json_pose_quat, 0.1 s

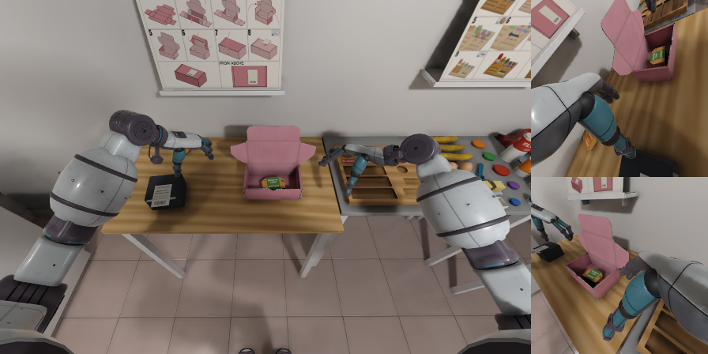R 596 -242 134, -24 52 -82, 91 42 0, 119, tips 21 -14 151, 30 127 154, 6 129 155. L 652 261 136, 7 8 -99, -67 74 2, 113, tips 21 8 153, 30 -125 155, 6 -125 155. Base. Head 0 52. Camera 133 0 719, 62 0 -79, 0 -100 0
{"right": {"position": [0.596, -0.242, 0.134], "rotation": [0.253, -0.514, -0.803, -0.164], "gripper": 0.119, "thumb": [0.021, -0.014, 0.151], "index": [0.030, 0.127, 0.154], "middle": [0.006, 0.129, 0.155]}, "left": {"position": [0.652, 0.261, 0.136], "rotation": [0.047, -0.359, 0.932, 0.027], "gripper": 0.113, "thumb": [0.021, 0.008, 0.153], "index": [0.030, -0.125, 0.155], "middle": [0.006, -0.125, 0.155]}, "base": [0.000, 0.000, 0.000], "head": [0.000, 0.907]}

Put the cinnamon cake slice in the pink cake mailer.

{"right": {"position": [0.596, -0.242, 0.135], "thumb": [0.021, -0.014, 0.152], "index": [0.030, 0.130, 0.154], "middle": [0.006, 0.130, 0.155]}, "left": {"position": [0.696, 0.296, 0.133], "rotation": [0.056, -0.415, 0.907, 0.035], "index": [0.030, -0.124, 0.155]}, "head": [-0.002, 0.908]}
